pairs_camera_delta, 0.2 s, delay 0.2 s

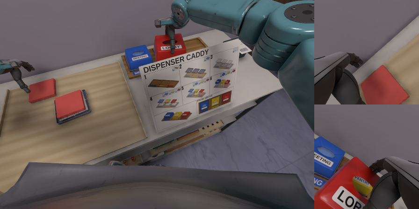R 60 -290 605, 0 50 86, -10 -86 50, 96, tips 15 -22 117, 21 116 119, 4 116 121. L -583 -112 595, 2 54 84, 41 76 -50, 96, tips 13 27 114, 21 -121 114, 4 -122 115. Base. Camera 565, 0 -51 -86

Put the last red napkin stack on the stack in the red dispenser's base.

R: position x=+0 y=+0 z=-1 rotation rx=-0.1 ry=+0.0 rz=+0.1 thumb thumb_x=+0 thumb_y=+5 thumb_z=+2 index index_x=+0 index_y=-5 index_z=+2 middle middle_x=+0 middle_y=-6 middle_z=+2 | L: position x=-20 y=+12 z=+37 rotation rx=+0.1 ry=-0.2 rz=+0.6 thumb thumb_x=+2 thumb_y=+1 thumb_z=-1 index index_x=+0 index_y=+1 index_z=+0 middle middle_x=+0 middle_y=+0 middle_z=+0 | base forward=+0 left=+0 turn_left=+0.0
